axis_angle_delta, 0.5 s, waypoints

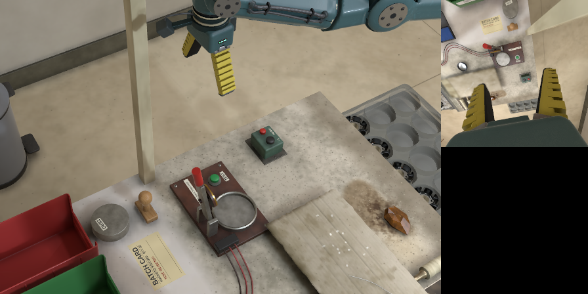R 384 -198 402, 0 0 -100, 0 -100 0, 92. Base. Camera 893 523 1274, -38 -50 -78, -83 56 5

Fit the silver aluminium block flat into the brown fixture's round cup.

position: 0.0 -0.1 0.0
base: -0.3 -8.5 14.0
